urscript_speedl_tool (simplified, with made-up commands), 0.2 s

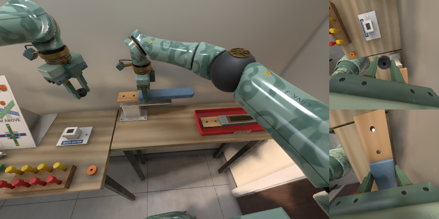R -83 370 415, 0 100 -1, -8 1 100, 56. L -302 291 343, 1 100 0, 36 0 93, 32. Base. Camera 1292, 0 75 66, 100 0 0

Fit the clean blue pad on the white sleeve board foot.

right: speedl(in_tool([0.001, -0.001, 0.020, 0.00, 0.00, 0.00]), a=5)
right: rq_move(150)
left: speedl(in_tool([0.000, 0.000, 0.000, 0.00, 0.00, 0.00]), a=5)
left: rq_move(204)
set_base([0.000, 0.000, 0.00])
